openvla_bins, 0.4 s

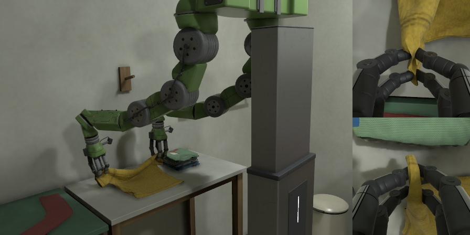R -87 194 1641, 2 98 22, 64 16 -75, 0, tips 18 -1 144, 18 9 149, -18 7 148, -18 -7 148. L -334 244 1445, 15 93 33, 65 16 -75, 0, tips 18 9 144, 18 -5 143, -18 -3 141, -18 9 146. Base. Camera 579, -4 -98 -20

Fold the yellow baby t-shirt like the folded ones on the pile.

128 128 128 128 128 128 0 128 128 128 128 128 128 128 128 128 128 128 128 128 128 128 128 128 128 0 128 128 128 128 128 128 128 128 128 128 128 128 128 128 128
